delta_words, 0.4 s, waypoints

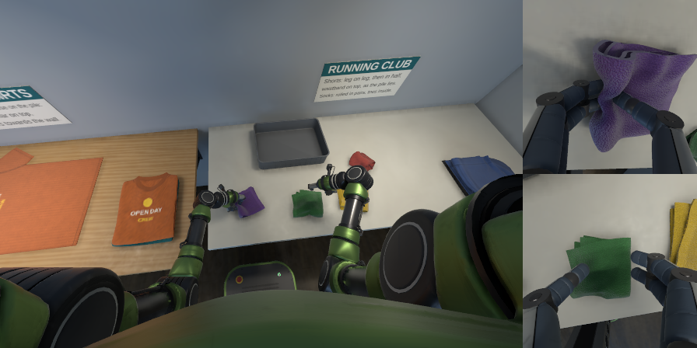R 268 847 390, -3 97 24, 100 4 -5, 51, tips 0 -35 146, 12 34 147, -12 34 147. L -117 952 355, 22 97 13, 83 -26 49, 6, tips 0 11 141, 12 -12 143, -12 -11 143. Base. Camera 1775, 0 87 49, 100 0 0

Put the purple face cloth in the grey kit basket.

R right 0 ccw 1 close 1t500500500i500500500m500500500 L right 2 up 12 tipaway 0 close 6t500477488i500519492m500518492 B500500500
